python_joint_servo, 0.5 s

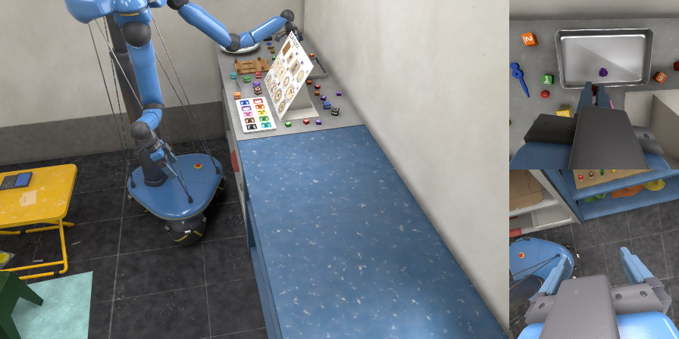R joints 73 -7 120 28 -112 -84, 259 -463 773, 40 16 -90, 38 -93 0, 94. L joints 30 38 76 6 -96 -18, 632 511 868, 31 6 -95, 19 -98 0, 11. Torso joints 586. Base. Camera 972 -1713 1884, -21 74 -63, 97 24 -4
right.servo_j([1.269, -0.127, 2.096, 0.490, -1.962, -1.464])
right.gripper.move(0.094)
left.servo_j([0.529, 0.663, 1.321, 0.106, -1.674, -0.308])
left.gripper.move(0.011)
torso.move(0.586)
base.move(0.000, 0.000, 0.000)

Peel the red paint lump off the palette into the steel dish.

left.servo_j([0.522, 0.746, 0.982, 0.098, -1.434, -0.329])
left.gripper.move(0.000)
